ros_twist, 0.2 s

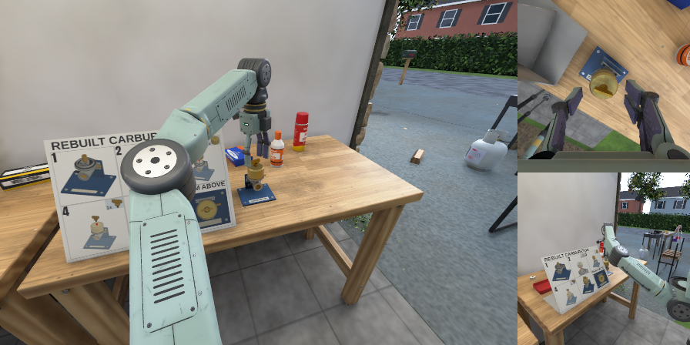R 789 -227 152, 0 0 -100, 56 -83 0, 70. Base. Head -21 31. Camera 240 -32 451, 80 -30 -52, -35 -94 0

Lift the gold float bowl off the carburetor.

twist: {linear: {x: -0.001, y: -0.001, z: -0.002}, angular: {x: 0.00, y: 0.01, z: -1.79}}
gripper: {position: 0.070}
cmd_vel: {linear: {x: 0.000, y: 0.000}, angular: {z: 0.00}}
head: {pan: 0.00, tilt: 0.00}
